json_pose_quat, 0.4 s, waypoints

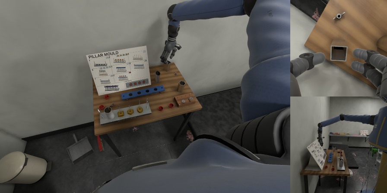R 862 -547 110, 1 -1 -100, -42 91 -1, 57, tips 0 -40 166, 15 39 167, -15 39 167. Head -22 53. Camera 126 -37 783, 55 -22 -81, -38 -92 0
{"arm": {"position": [0.862, -0.547, 0.110], "rotation": [0.002, -0.215, 0.977, -0.004], "gripper": 0.057, "thumb": [0.000, -0.040, 0.166], "index": [0.015, 0.039, 0.167], "middle": [-0.015, 0.039, 0.167]}, "head": [-0.390, 0.932]}

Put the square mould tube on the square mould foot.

{"arm": {"position": [0.861, -0.546, 0.061], "rotation": [0.004, -0.215, 0.977, 0.000], "thumb": [0.000, -0.041, 0.166]}}
